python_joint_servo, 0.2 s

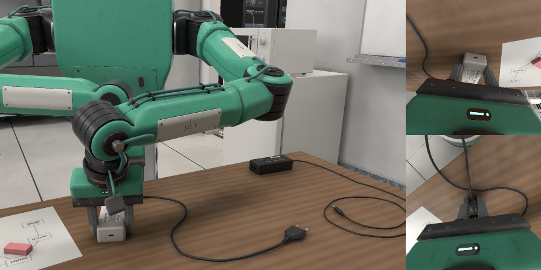R joints 76 11 -92 99 -105 87 -99, 484 65 16, 0 1 -100, -13 99 1, 19. L joints 73 20 -81 73 91 -98 -119, 612 75 20, -34 -5 -94, 14 -99 0, 47. Torso joints 535. Base. Camera 1220 212 360, -96 4 -27, 3 100 2
right.servo_j([1.320, 0.190, -1.605, 1.735, -1.832, 1.523, -1.720])
right.gripper.move(0.019)
left.servo_j([1.273, 0.344, -1.415, 1.274, 1.592, -1.706, -2.073])
left.gripper.move(0.047)
torso.move(0.535)
base.move(0.000, 0.000, 0.000)

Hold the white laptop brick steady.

right.servo_j([1.321, 0.194, -1.605, 1.733, -1.831, 1.522, -1.726])
right.gripper.move(0.000)
left.servo_j([1.274, 0.342, -1.416, 1.273, 1.592, -1.708, -2.072])
left.gripper.move(0.037)
